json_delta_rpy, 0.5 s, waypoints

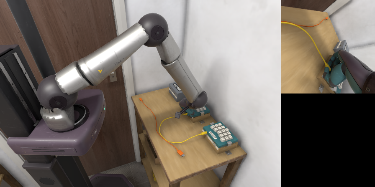R 537 286 840, 34 16 -93, -52 86 -5, 0, tips 22 37 107, 18 57 108, 6 45 63, -10 43 56, -22 42 51. Base. Camera 370 -412 1508, -10 80 -60, 100 7 -7

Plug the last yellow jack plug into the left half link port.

{"arm": {"position": {"x": -2.3, "y": -0.6, "z": -0.1}, "rotation": {"roll": 0.0, "pitch": 0.2, "yaw": 0.0}, "grip": 0.14, "thumb": {"thumb_x": -2.3, "thumb_y": -10.2, "thumb_z": 1.1}, "index": {"index_x": -0.7, "index_y": 9.5, "index_z": -0.2}, "middle": {"middle_x": 0.0, "middle_y": -0.5, "middle_z": 5.5}, "ring": {"ring_x": 0.0, "ring_y": -1.5, "ring_z": 4.0}, "little": {"little_x": 0.0, "little_y": -1.5, "little_z": 3.5}}, "base": {"forward": 0.1, "left": 0.0, "turn_left": 0.0}}
